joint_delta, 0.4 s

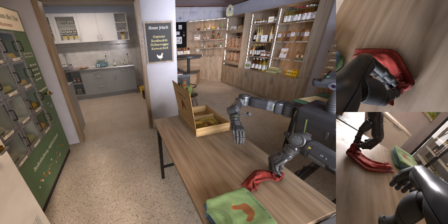R joints 98 67 -84 107 122 -47 -40, 500 -185 902, 12 29 -95, 35 88 31, 62, tips 15 8 124, 21 85 125, 4 85 125, -12 86 121, -28 88 109. L joints 96 33 -79 117 74 -87 53, 435 56 853, -25 14 -96, -84 46 29, 1, tips 14 -36 125, 20 -53 126, 4 -52 125, -13 -47 121, -28 -49 109. Torso joints 171. Base. Camera 1169 528 1543, -23 -88 -42, -96 28 -6

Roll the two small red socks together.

R500500500500500500500499t500499500i500499500m500500500r500500500l500500500 L507463496429536478467499t503477491i500512495m500506497r500500500l500500500 B500500500
